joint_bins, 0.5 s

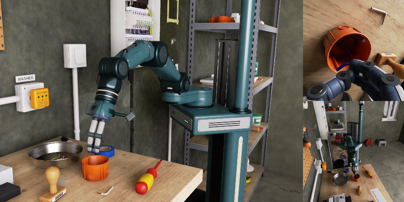R joints -23 -23 49 57 3 46 -29, 552 449 74, 29 36 -89, 22 88 43, 0, tips 0 0 120, 10 2 121, -10 0 121. Torso joints 662. Camera 604 1202 352, -26 -94 -20, -96 26 1

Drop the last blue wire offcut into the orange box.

128 126 131 132 127 120 129 0 128 127 129 128 128 128 128 129 129 128
